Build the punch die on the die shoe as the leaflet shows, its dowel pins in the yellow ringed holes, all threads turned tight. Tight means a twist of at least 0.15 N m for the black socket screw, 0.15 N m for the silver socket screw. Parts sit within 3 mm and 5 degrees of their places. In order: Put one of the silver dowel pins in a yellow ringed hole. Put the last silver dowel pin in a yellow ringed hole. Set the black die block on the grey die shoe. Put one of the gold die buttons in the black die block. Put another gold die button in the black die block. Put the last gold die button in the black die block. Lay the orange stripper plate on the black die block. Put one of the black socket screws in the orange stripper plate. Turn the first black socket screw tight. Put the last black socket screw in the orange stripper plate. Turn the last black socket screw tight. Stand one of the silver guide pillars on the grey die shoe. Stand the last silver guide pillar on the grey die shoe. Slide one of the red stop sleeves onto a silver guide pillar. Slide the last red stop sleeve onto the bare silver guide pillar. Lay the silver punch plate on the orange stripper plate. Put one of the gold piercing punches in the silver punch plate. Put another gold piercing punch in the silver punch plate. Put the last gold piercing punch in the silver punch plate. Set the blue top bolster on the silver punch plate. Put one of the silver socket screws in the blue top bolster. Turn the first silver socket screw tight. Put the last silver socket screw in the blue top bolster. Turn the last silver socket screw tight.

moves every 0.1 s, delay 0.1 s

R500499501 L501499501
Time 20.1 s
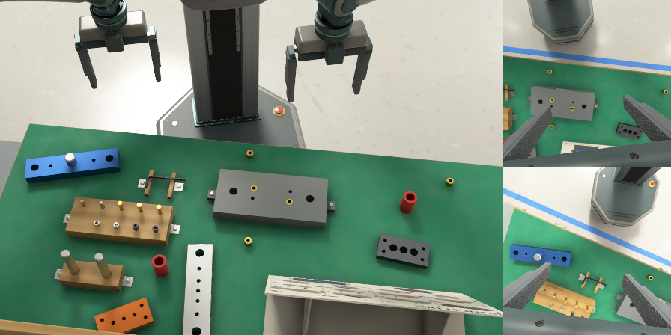C555 R430752480500600500599500514128e350698504 L536742461500600500599500514128e602688514

L507494502
L518487503
R501499502 L533487505
L548494506
L557507507e533513523
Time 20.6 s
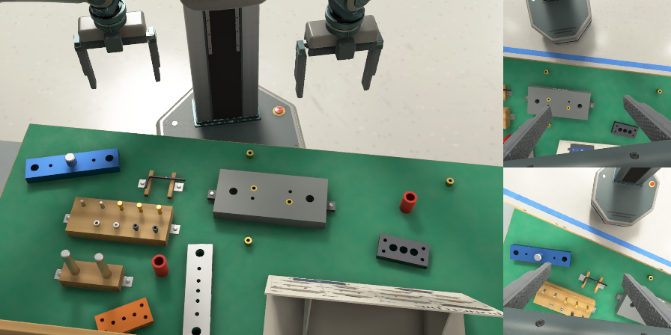C555 R430752480500600500599500514128e350698504 L545738462500600500599500514128e607688518

L560517507
L558524507
L556529507
L553534507
L550538506e527526522
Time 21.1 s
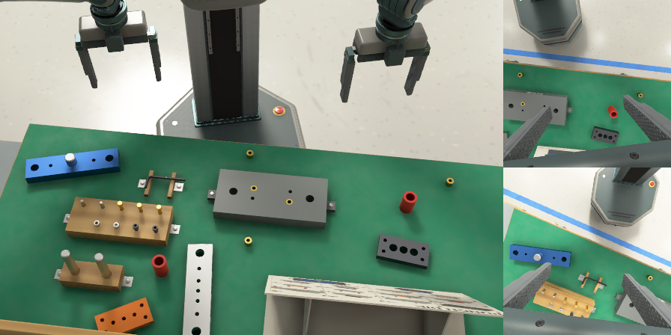C555 R431752480500600500599500514128e350698504 L571750464499600500599501514128e622697529

L546543506e524525521
L542546505
L535551505
L529554504
L520552503
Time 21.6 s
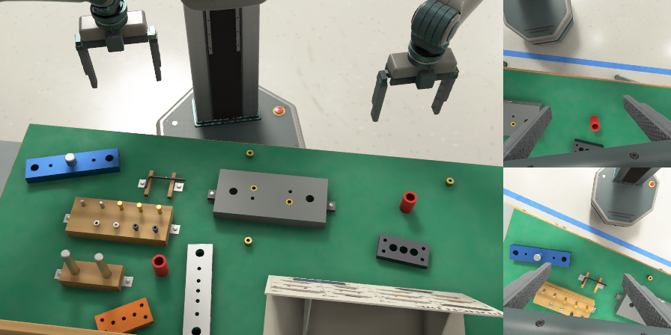C555 R431752480500600500599500514128e350698504 L587771465500600500599500514128e632709537

L513545502
L506531502
L502517502
hold
hold
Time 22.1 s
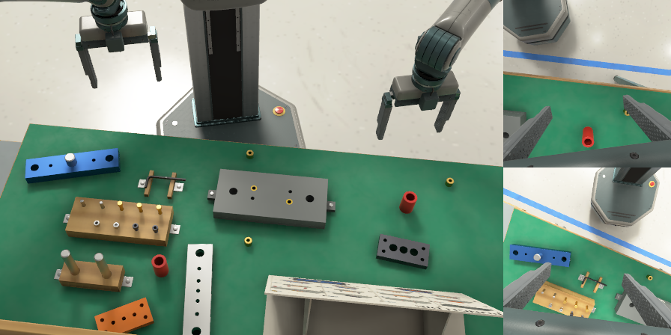C555 R431752480500600500599500514128e350698504 L590782466500600500599500514128e634715539

hold
hold
hold
L499498501
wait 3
B501500499
B508502496
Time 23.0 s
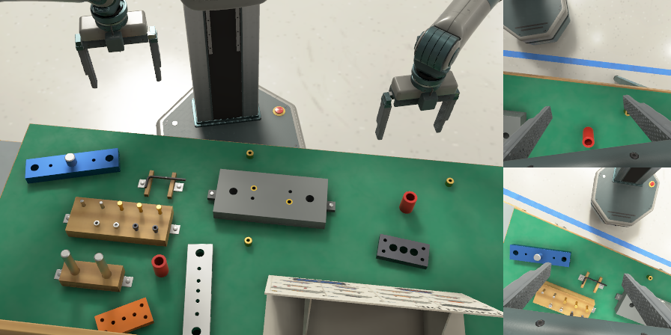C555 R431752480500600500599500514128e350698504 L590782466500600500599500514128e634715538

B519505491
L500500499 B531509484
B541511479
B547512476
B549512476
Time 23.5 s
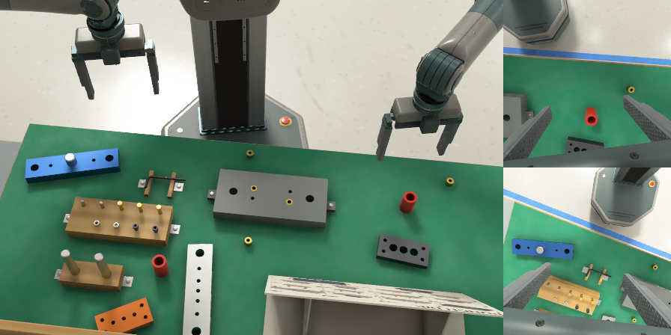C555 R430752464500600500600500507128e351698495 L588782439500600500600500507128e636716513

B546512477
B539510480
B529507484
B517504491
hold
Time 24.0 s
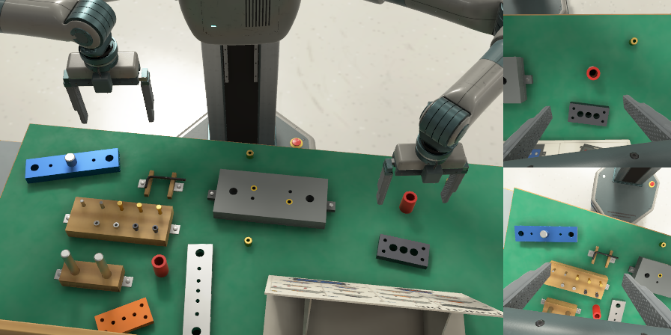C555 R428752453500600500600500501128e351698487 L584782419500600500600500501128e638715486

hold
hold
hold
hold
hold
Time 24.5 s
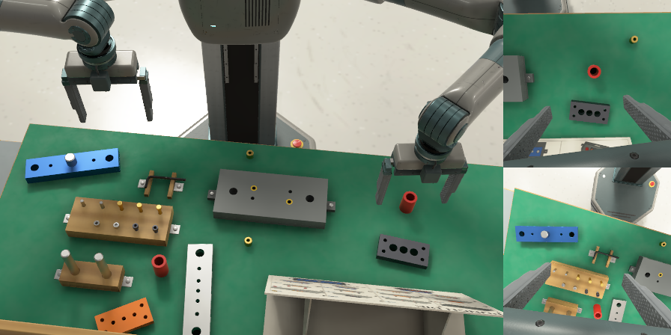C555 R428752453500600500600500501128e351698487 L584782419500600500600500501128e637715486

hold
hold
R493501493500501500460
R486504482500502500460
R479515471500504500460
